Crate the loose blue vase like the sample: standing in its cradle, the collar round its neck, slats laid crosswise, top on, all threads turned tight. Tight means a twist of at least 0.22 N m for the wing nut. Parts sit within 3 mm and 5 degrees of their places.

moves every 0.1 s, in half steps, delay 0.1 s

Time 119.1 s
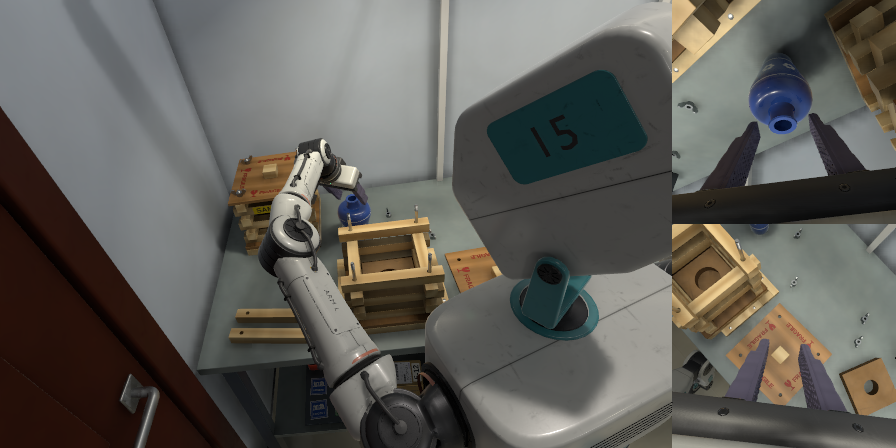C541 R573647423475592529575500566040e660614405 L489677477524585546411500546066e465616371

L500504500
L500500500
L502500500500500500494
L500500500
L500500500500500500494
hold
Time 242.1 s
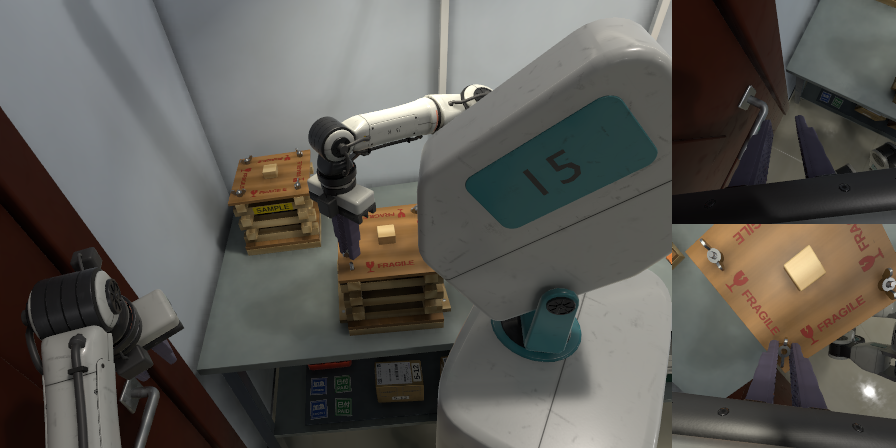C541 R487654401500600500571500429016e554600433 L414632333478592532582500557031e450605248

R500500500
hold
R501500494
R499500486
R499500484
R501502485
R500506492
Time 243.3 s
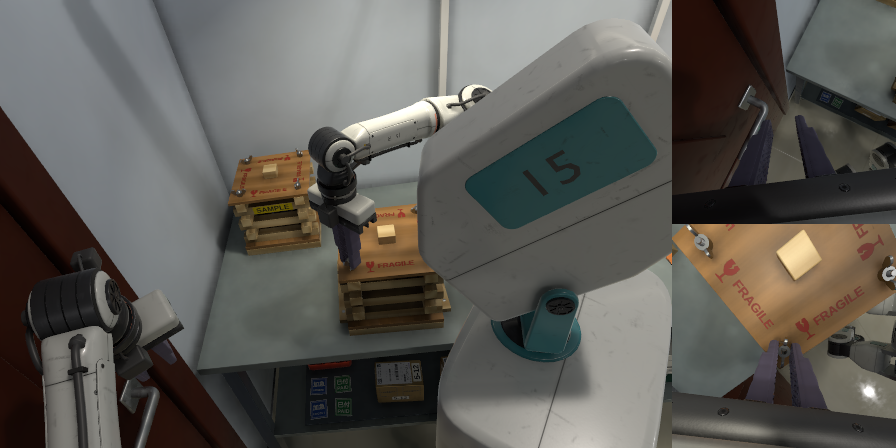C541 R487657398500600500571500429016e553600432 L414632333478592532582500557031e450605248

R500512500
R500510500
R500506500
R500502500
hold
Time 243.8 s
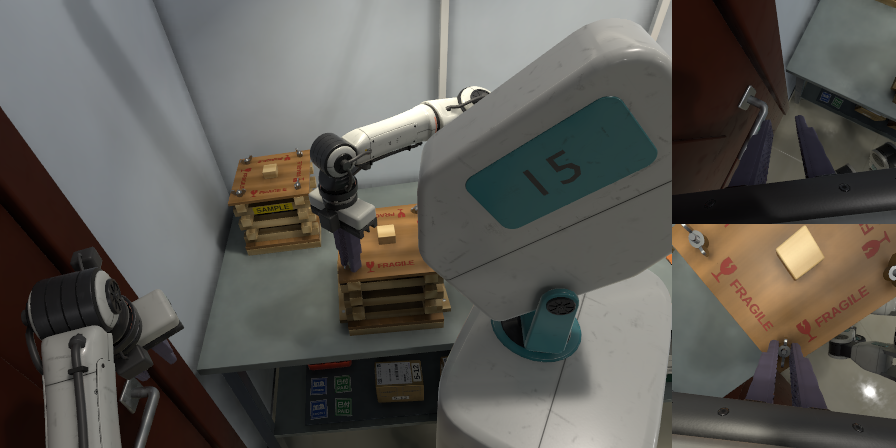C541 R487660398500600500571500429016e553601433 L414632333478592532582500557031e450605248

hold
R500502500502500500528
hold
hold
hold
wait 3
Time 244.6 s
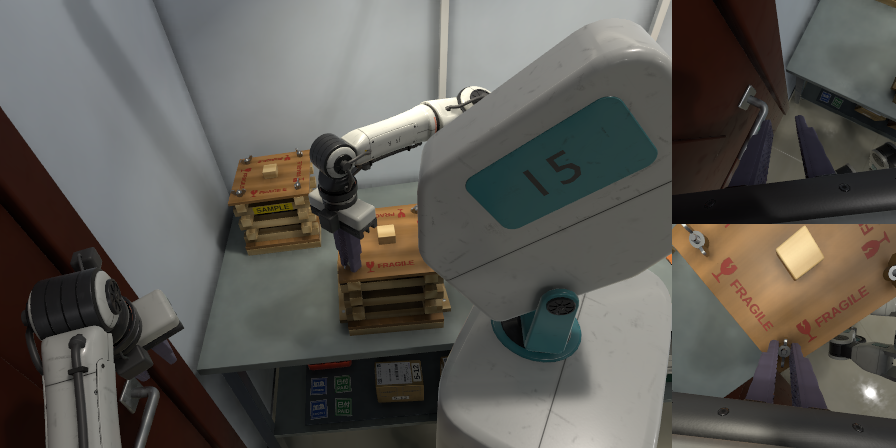C541 R487660398500600500571500429019e553601432 L414632333478592532582500557031e450605248

hold
hold
hold
R491498496
R475496487
R466496484
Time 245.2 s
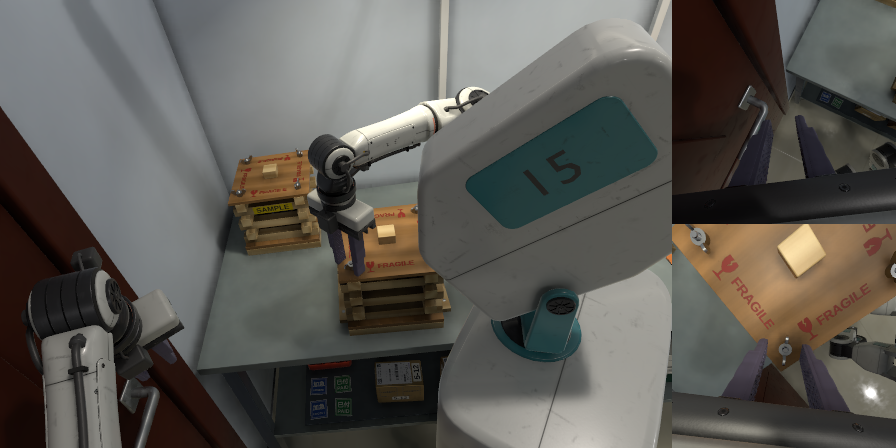C541 R485660397500600500571500429044e552601432 L414632333478592532582500557031e450605248

R467498490
R467500507
R464502526
R470502535
R483500536
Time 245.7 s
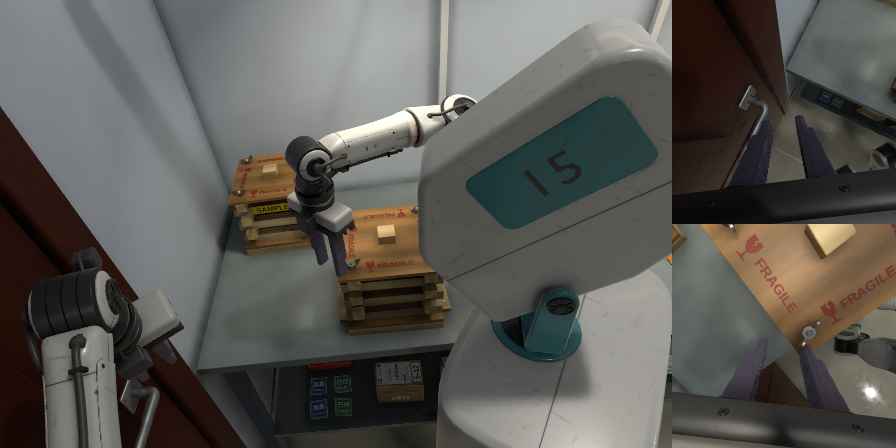C541 R476659399500600500571500429044e544602428 L414632333478592532582500557031e450605248

R510500539
R539500551500500500500
R554500546
R546500525
R536500495e531492512
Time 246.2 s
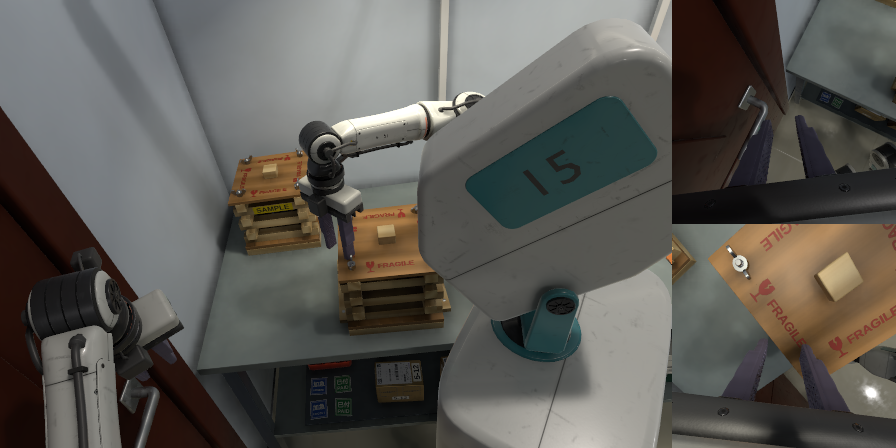C541 R482659410500600500571500429044e551604433 L414632333478592532582500557031e450605248

R537500472
R531500463
R517500464
R490500459
R461500449
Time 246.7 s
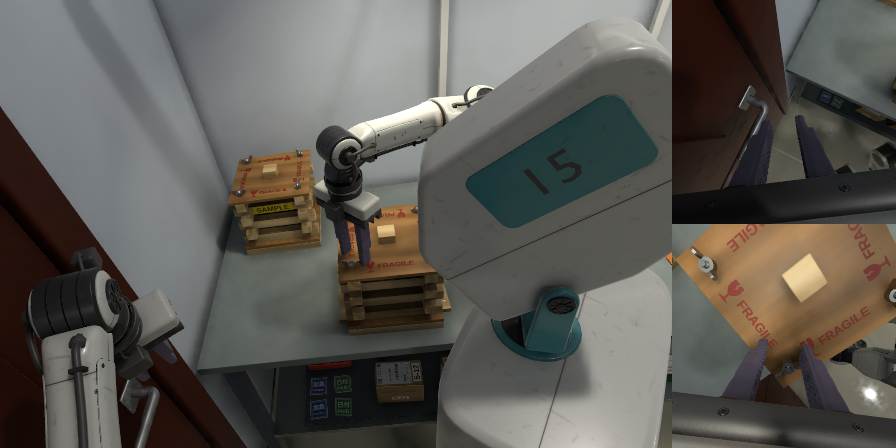C541 R489659403500600501571500429044e556602435 L414632333478592532582500557031e450605248

R448500454
R456500476
R464502505
R463502528
R469502539
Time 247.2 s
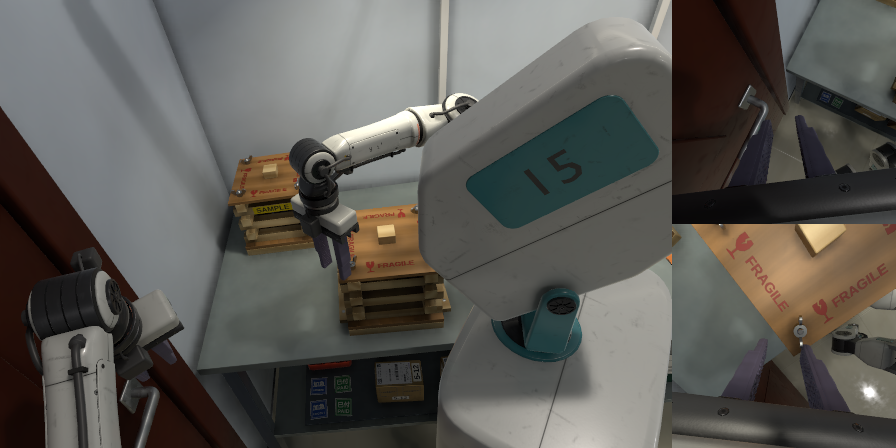C541 R478659396501600500571500429044e545601428 L414632333478592532582500557031e450605248

R485502536
R512500538
R539500551e549500531
R552500546
R546500525
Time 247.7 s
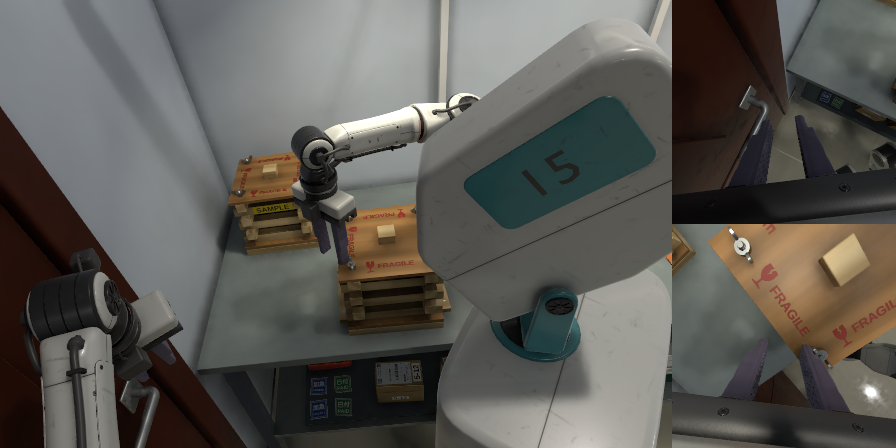C541 R480660408500600500571500429044e548603431 L414632333478592532582500557031e450605248

R538500496
R538500474
R531500463
R517500464
R490500461
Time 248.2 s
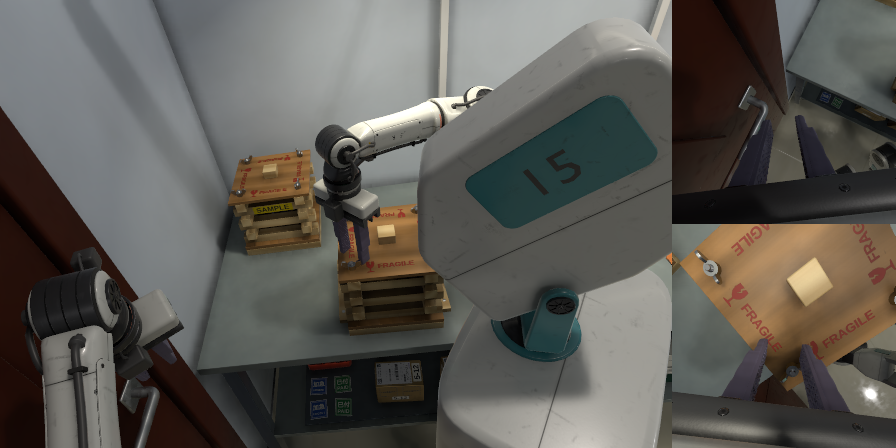C541 R489660405500600501571501429043e557603435 L414632333478592532582500557031e450605248

R461500449
R448500454
R454500477
R464500505e478498484
R465500528
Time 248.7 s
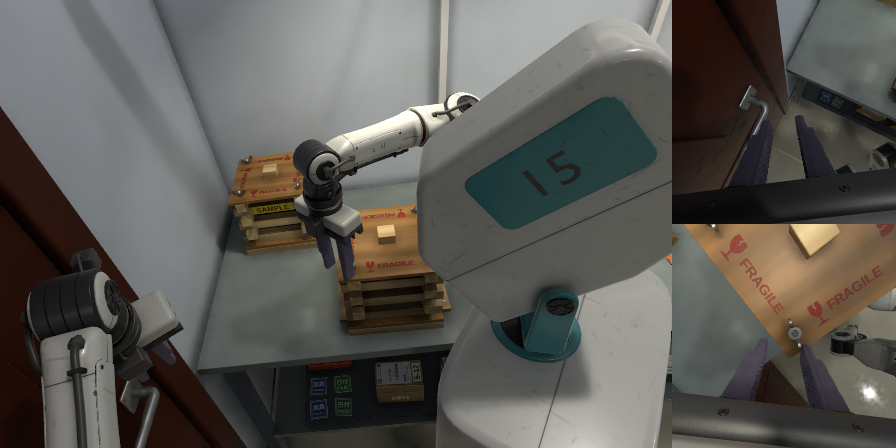C541 R479660395501600500571500430044e546601429 L414632333478592532582500557031e450605248

R469500537
R483502536
R510502539
R541500551
R554500546
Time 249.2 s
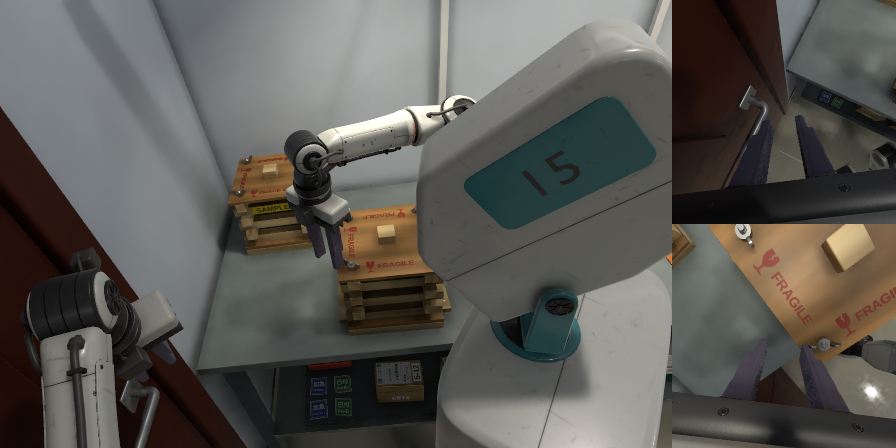C541 R476660405500600500571500429043e545603429 L414632333478592532582500557031e450605248

R546500525
R536500495
R537500472
R531500463
R518500466
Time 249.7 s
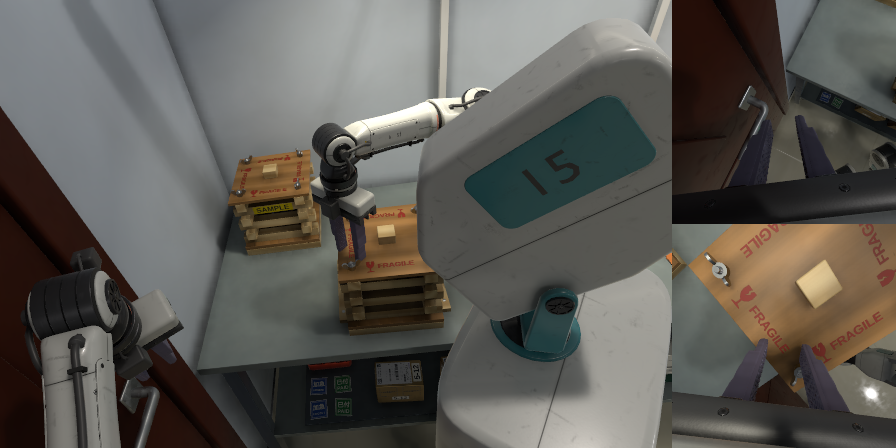C541 R488660406500600500571500429043e556603436 L414632333478592532582500557031e450605248

R490500461e480486484
R461500447
R448500454
R456502476
R464502505
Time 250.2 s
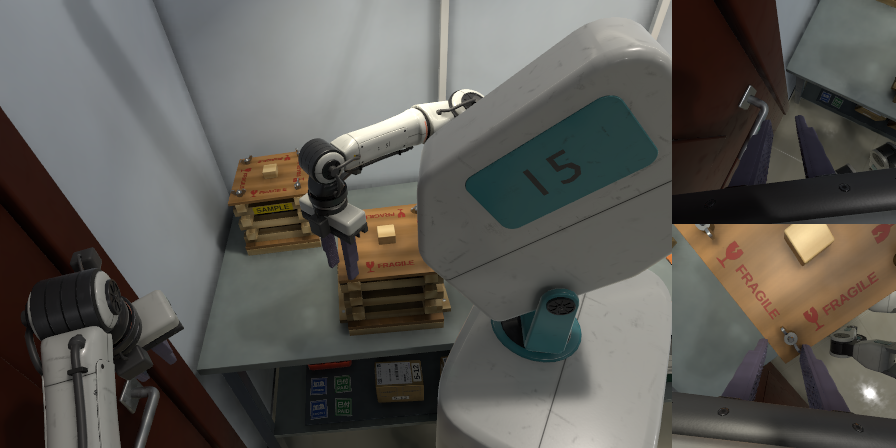C541 R481660395501600500571500429044e548601430 L414632333478592532582500557031e450605248

R463500528
R469500539
R485500536
R510502539
R539500551
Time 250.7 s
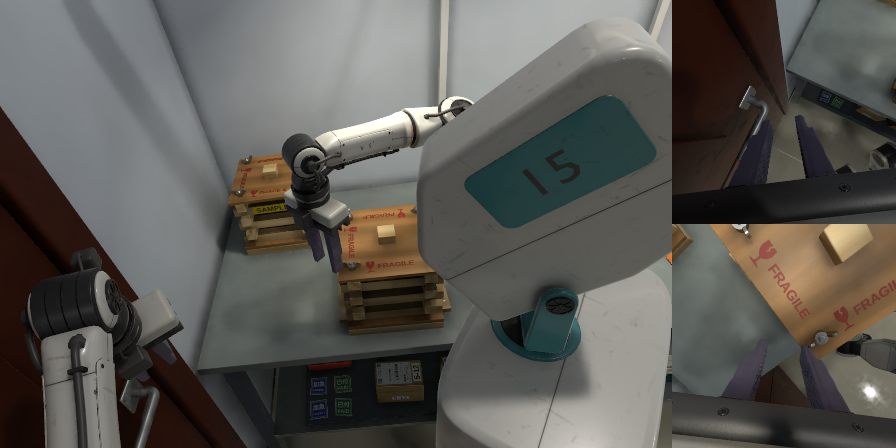C541 R475660402500600500571500429044e544603428 L414632333478592532582500557031e450605248

R552502546
R546500525
R536500495e533492512
R537500472
R531500463
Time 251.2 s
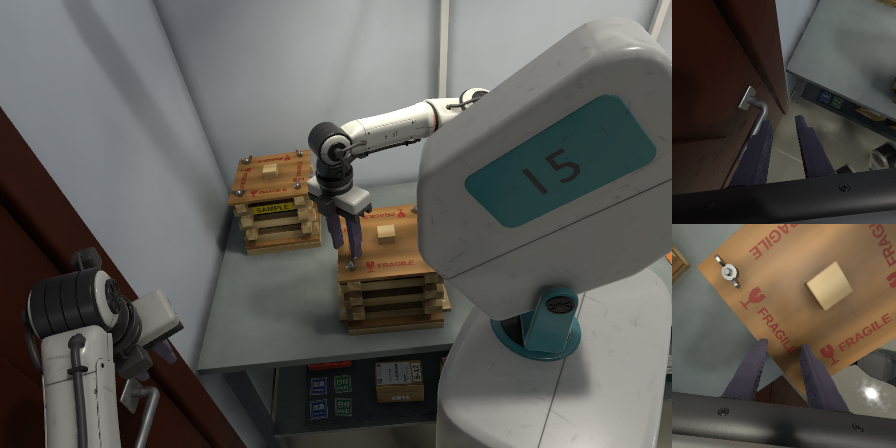C541 R486660409500600500571500429043e555603435 L414632333478592532582500557031e450605248

R515500464
R494500469
R473500469
R471500477
R483500489
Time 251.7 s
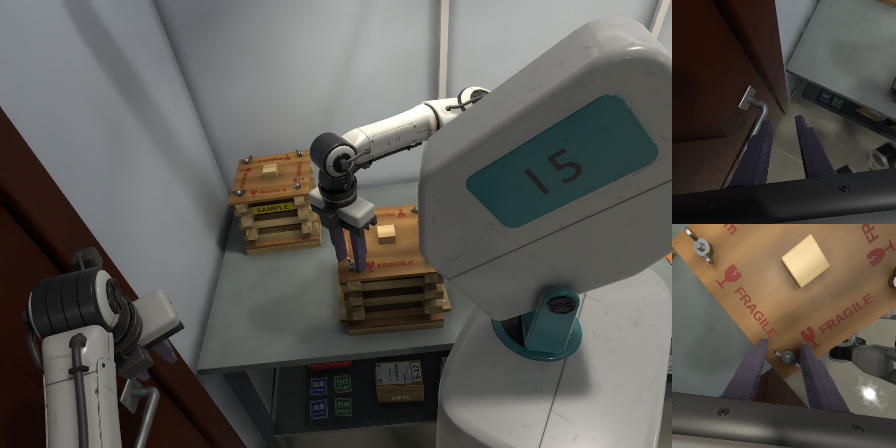C541 R486661400500600500571500430044e553602433 L414632333478592532582500557031e450605248

hold
hold
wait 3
R498500502
hold
hold
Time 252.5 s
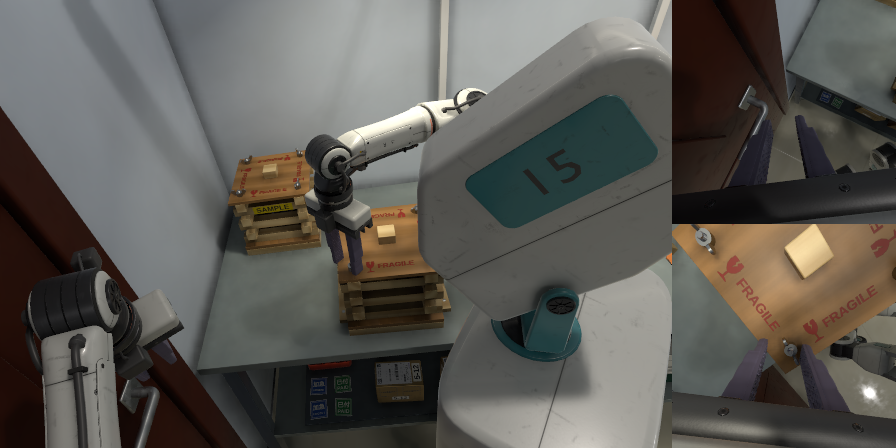C541 R485661399500600500571500429044e551602432 L414632333478592532582500557031e450605248

hold
R507500496
R515500493500500500460
R511498494500500500460
R504498497500500500460
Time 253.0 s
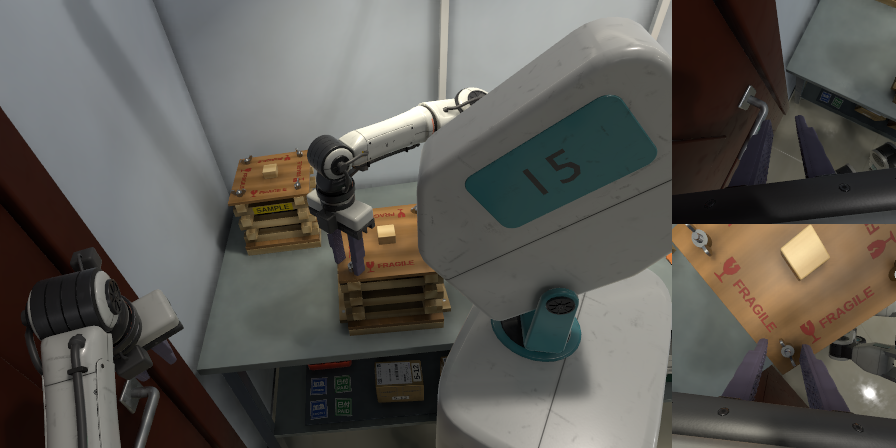C541 R486661398500600500571500429044e552601433 L414632333478592532582500557031e450605248

hold
hold
R500500500500500500477
hold
hold
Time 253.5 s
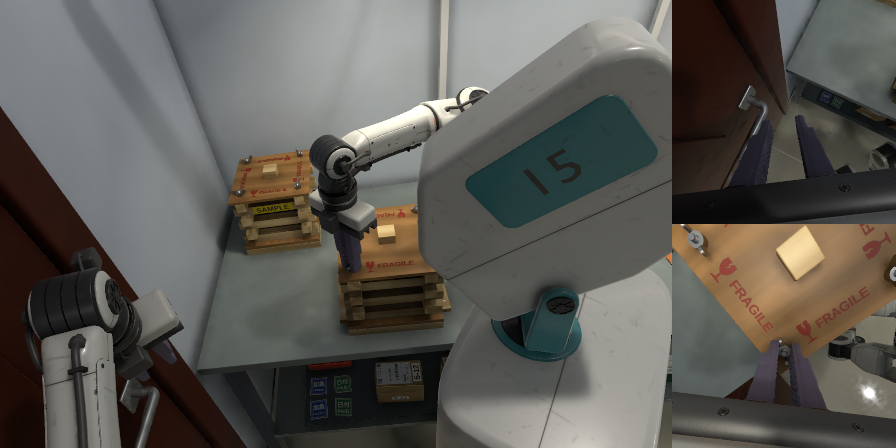C541 R487660398500600500571500429015e552601433 L414632333478592532582500557031e450605248

R500500500500506500500
R500500500500542502500
R500500500500582502500e506480491
R500500500500600500500
R500500500500602500500
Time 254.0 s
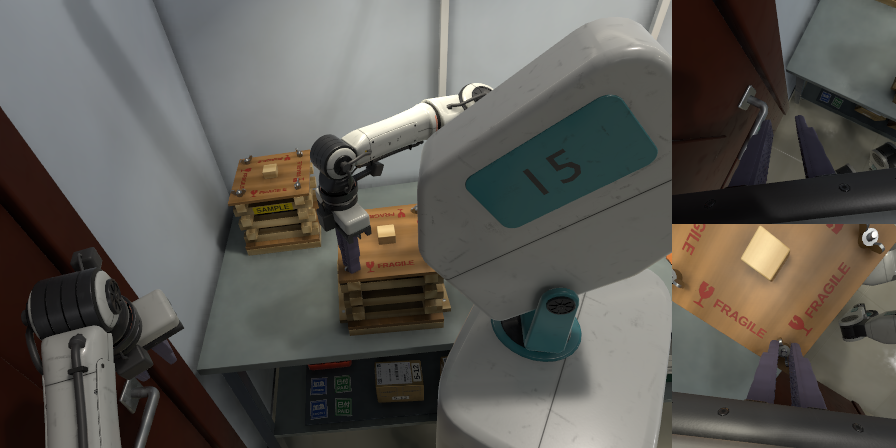C541 R487660398500600500536500407015e553599432 L414632333478592532582500557031e450605248

R500500500500602500500e507474486
R500500500500602500500
R500500500502602500500
R500500500502602500500
R500500500500602500500e508472480
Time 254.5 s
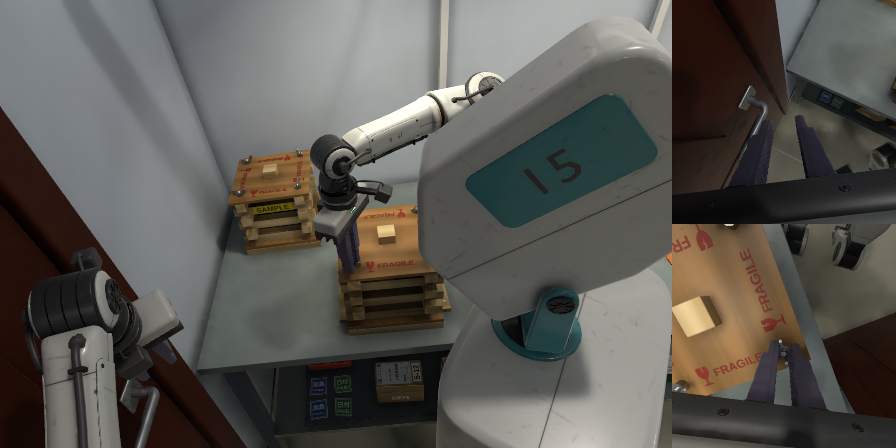C541 R487660398500600500443500418015e555593428 L414632333478592532582500557031e450605248

R500500500500602500500
R500500502502602500500
R500500502502602500500
R500500502502602500500
R500500502502602500500
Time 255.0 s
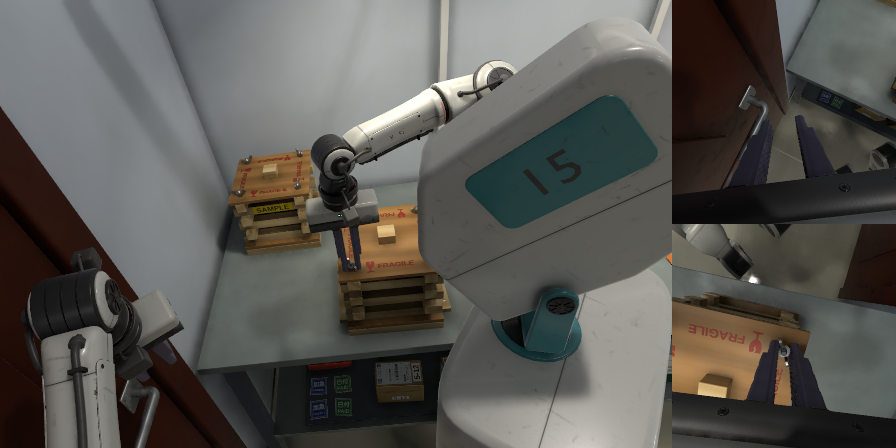C541 R487660398500600500400500502015e557586423 L414632333478592532582500557031e450605248

R500500500500604500500e505470466
R500500500500598500500
R500500502500562500500
hold
hold
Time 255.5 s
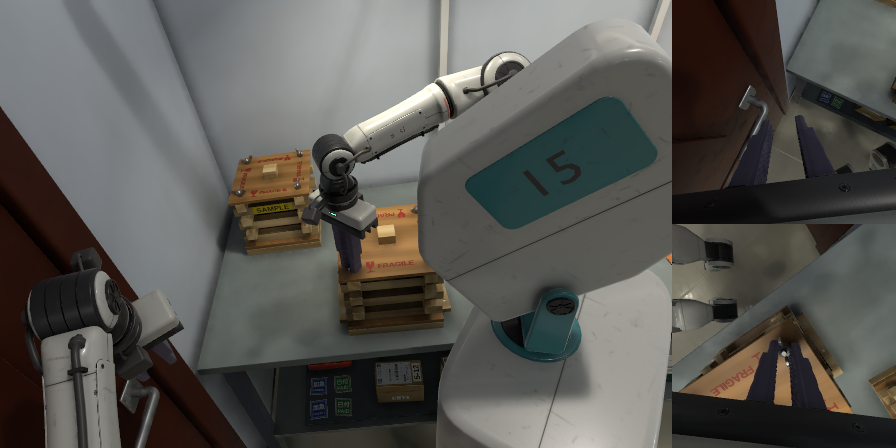C541 R487660398500600500427500568015e559580416 L414632333478592532582500557031e450605248

hold
R500500500500504500535
hold
hold
hold
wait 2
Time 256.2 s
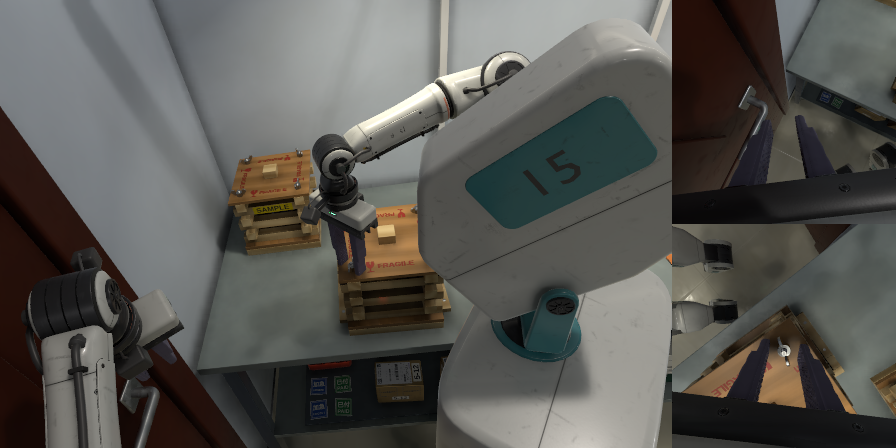C541 R487661398500600500428500569048e559580416 L414632333478592532582500557031e450605248

hold
hold
R500500500500478500500
R500500500500436500500
R500500502500406500500
R500500500500398500500
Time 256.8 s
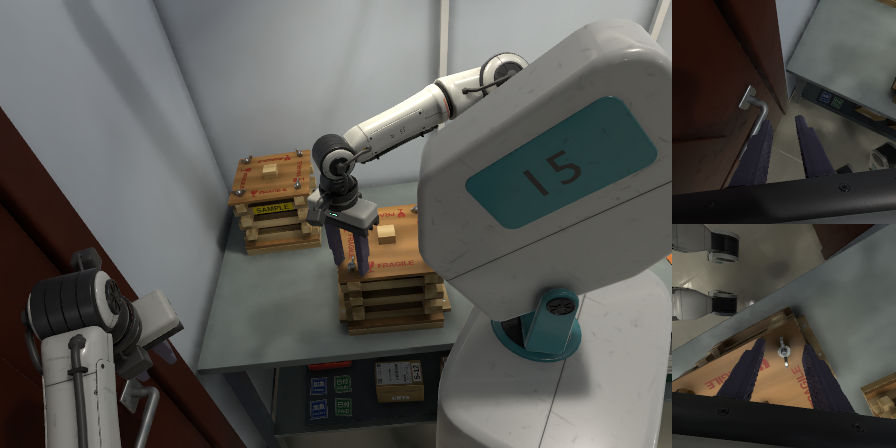C541 R487660398500600499419500559050e558581418 L414632333478592532582500557031e450605248

R500500500500398500500
R500500500500398500500e492522520
R500500500500398500500
R500500500500398500500
R500500500500398500500
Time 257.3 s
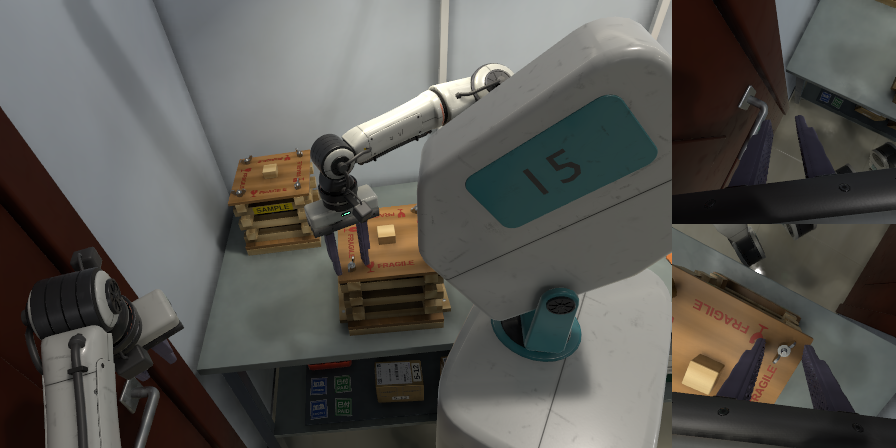C541 R487660398500600500406500467050e557589425 L414632333478592532582500557031e450605248

R500500500500398500500
R500500500500398500500e494520511
R500502500500398500500
R500500500500398500500
R500500500500398500500
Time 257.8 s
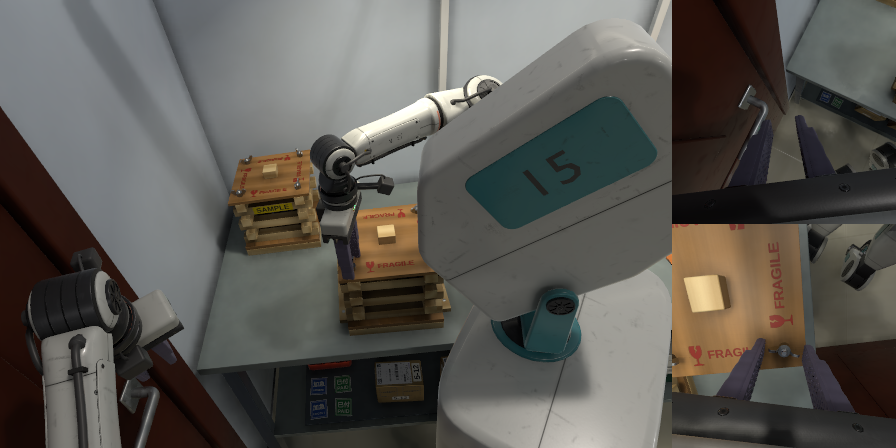C541 R487660398500600500485500401050e555595430 L414632333478592532582500557031e450605248

R500500500500398500500e492518510
R500500500500398500500
R500500500500422500500
R500502500500464498500
hold
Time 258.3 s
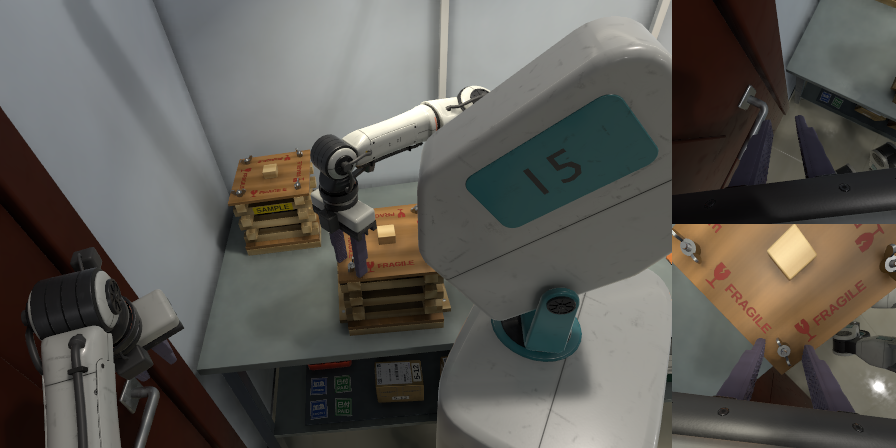C541 R487660398500600500569500428050e553601433 L414632333478592532582500557031e450605248

R500500500500500500500
R500500500500500500460
R500500500500500500460
R500500500500500500460
hold
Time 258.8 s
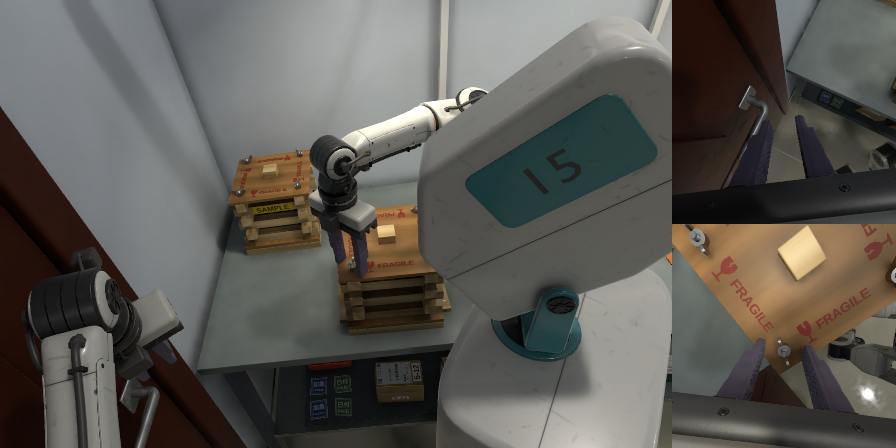C541 R487660398500600500572500430048e552602433 L414632333478592532582500557031e450605248

R500500500500500500462
hold
hold
R500500500500502500500
hold
hold
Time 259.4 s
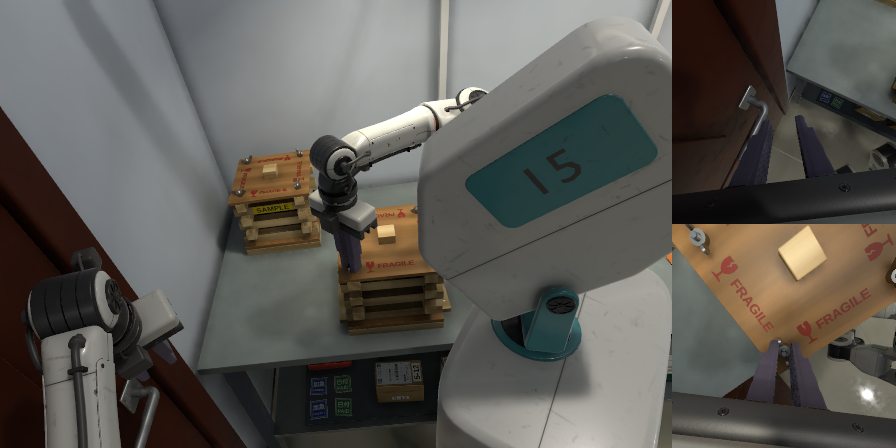C541 R487660398500600500572500431015e552602433 L414632333478592532582500557031e450605248

R500500500500524500500
R500500500500562500500
R500500500500590500500e508478490
R500500500500600500500
R500500500500602502500
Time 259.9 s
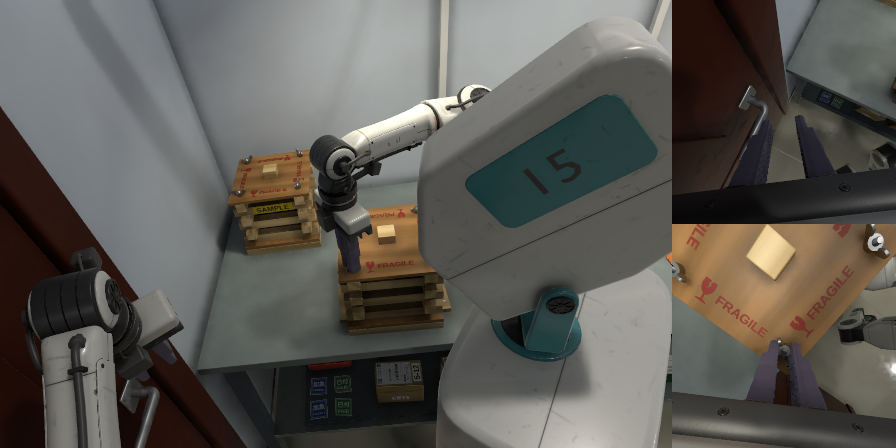C541 R487660398500600500541500409015e553599432 L414632333478592532582500557031e450605248

R500500500500602500500
R500500500500602500500e507474484
R500500500502602500500
R500500500502582500500
R500500500500544500500
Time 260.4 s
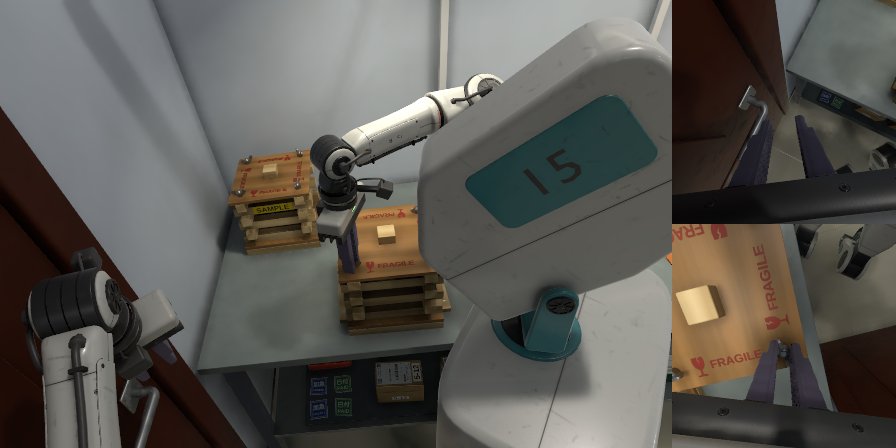C541 R487661398500600500454500411016e555593429 L414632333478592532582500557031e450605248

hold
hold
R500500500500554500500
R500500500500590500500
R500500500500568500500
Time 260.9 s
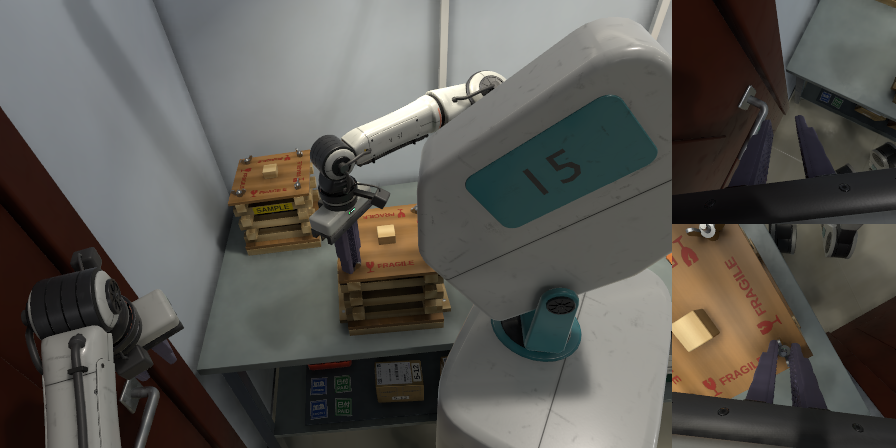C541 R487661398500600500437500422016e556592427 L414632333478592532582500557031e450605248

hold
hold
hold
R500498500500554500500e505480485
R500498500500592500500
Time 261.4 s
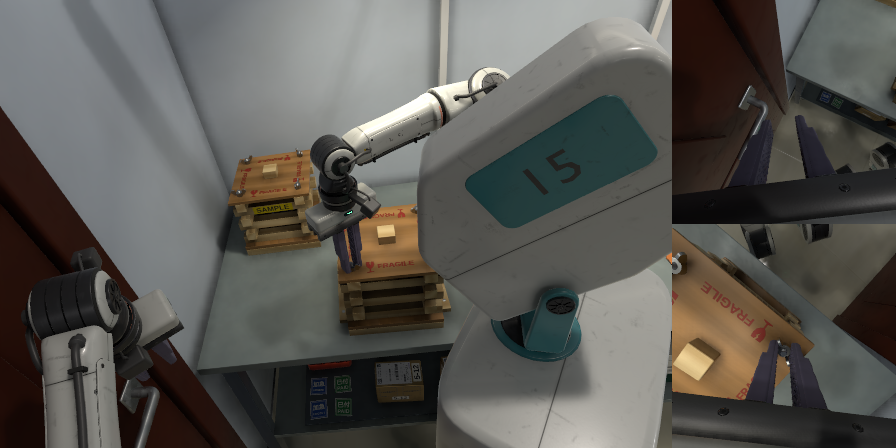C541 R487661398500600500414500448016e556590426 L414632333478592532582500557031e450605248

R500498500502570500500
hold
hold
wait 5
R498496500500512500516
hold
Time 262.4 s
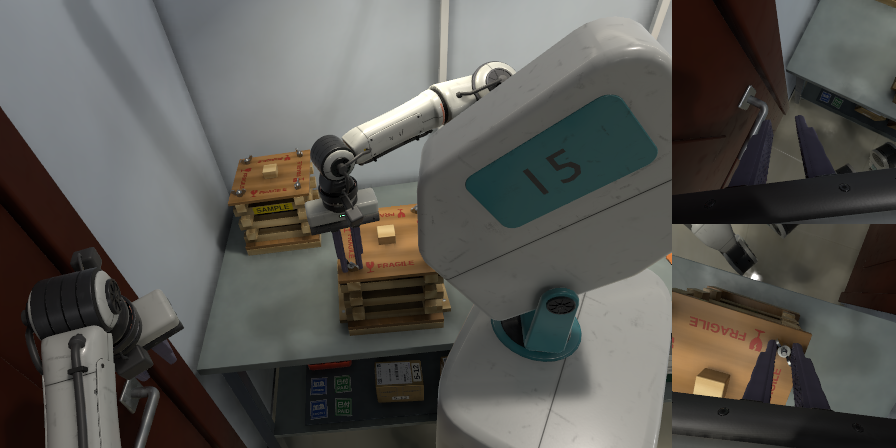C541 R487661398500600500401500484020e557587424 L414632333478592532582500557031e450605248

hold
hold
R500498500500510500500
hold
hold
hold
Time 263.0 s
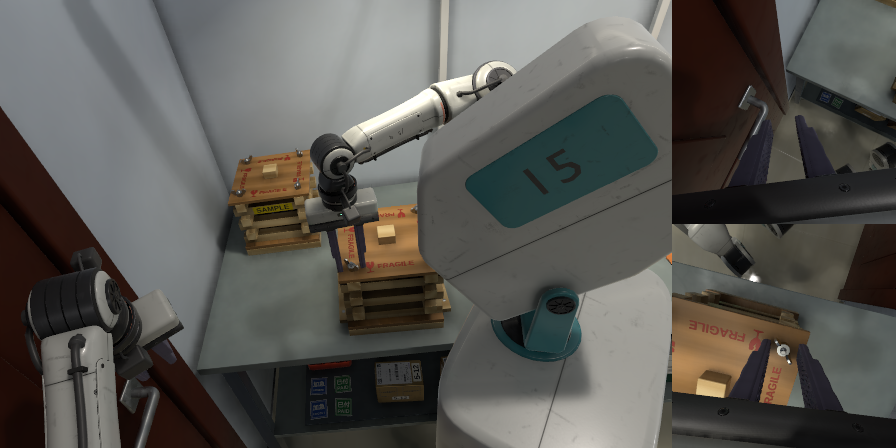C541 R486660398500600500401500489036e557586423 L414632333478592532582500557031e450605248

hold
hold
R502502500
hold
R500502500
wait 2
R500474500
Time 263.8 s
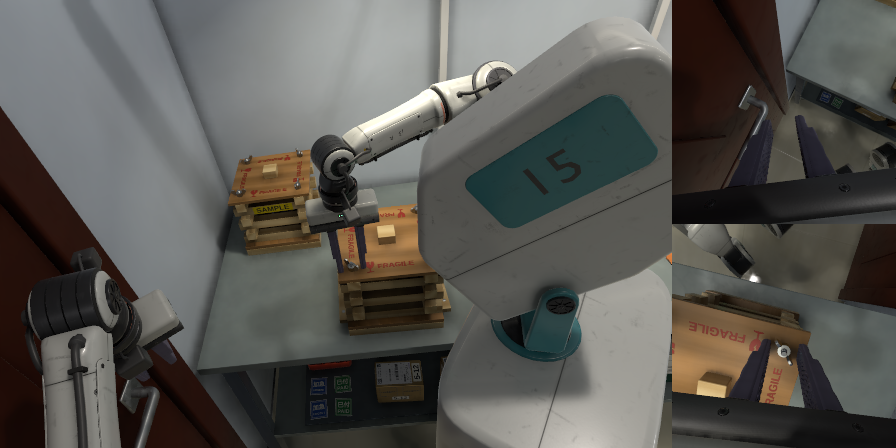C541 R487661398500600500401500490036e557586423 L414632333478592532582500557031e450605248

R497446496
R484432483
R469430468
R456438454
R448446447
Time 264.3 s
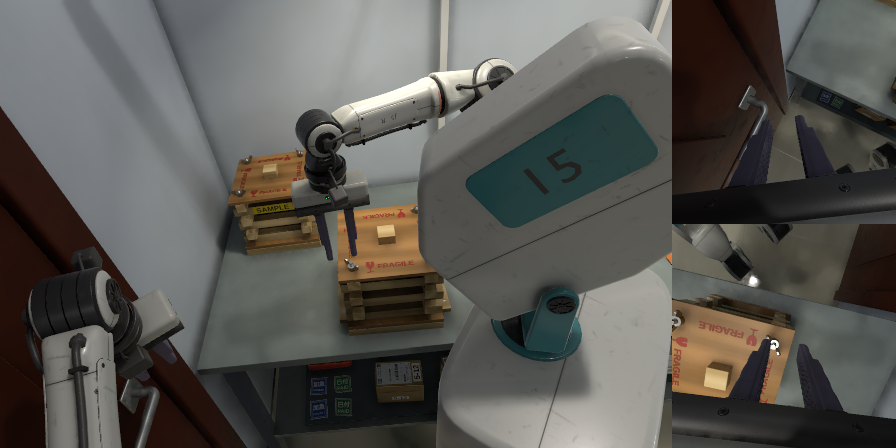C541 R482645393500600500401500490036e554583418 L414632333478592532582500557031e450605248

R446450444
R446454446
R458464455
R471474469
R485486485
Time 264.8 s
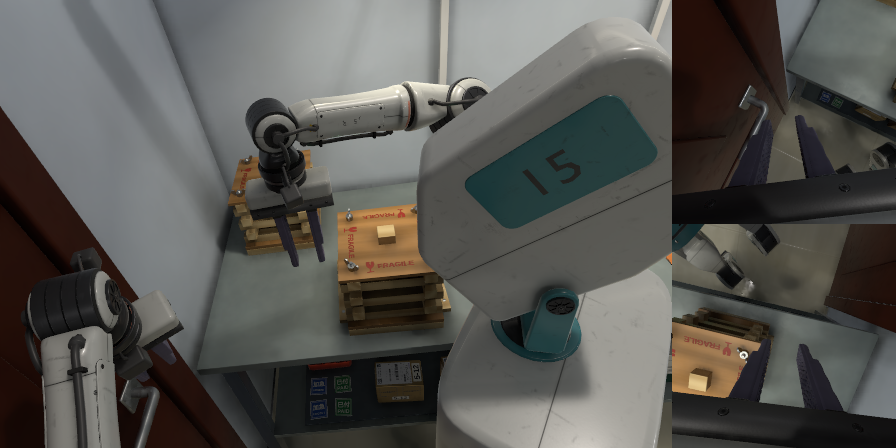C541 R469633379501600500401501490036e539582401 L414632333478592532582500557031e450605248

hold
hold
hold
hold
hold
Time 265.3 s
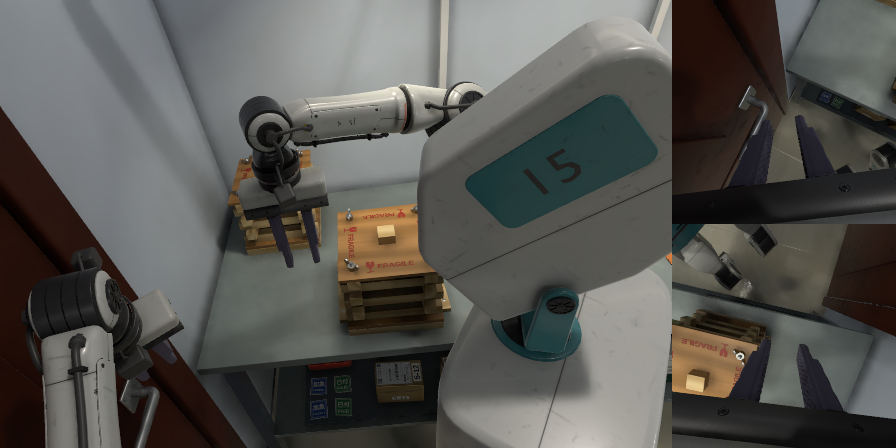C541 R468632378500600500401500490036e537582399 L414632333478592532582500557031e450605248

hold
hold
hold
hold
hold
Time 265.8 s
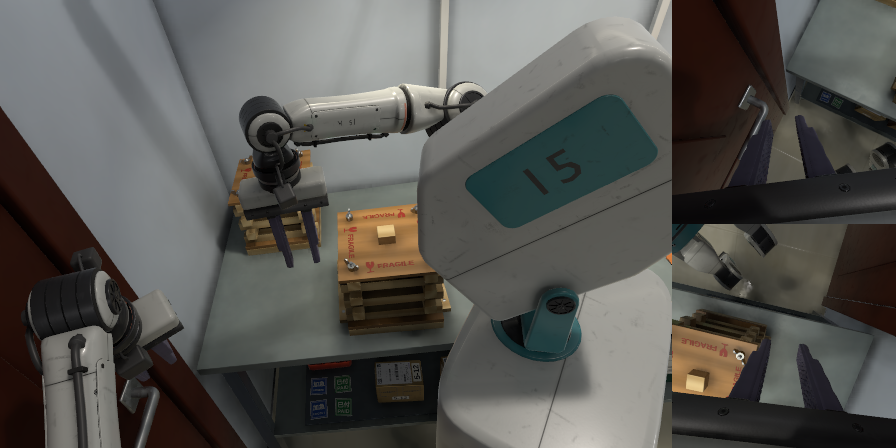C541 R468632378500600500401500490036e537582399 L414632333478592532582500557031e450605248

done
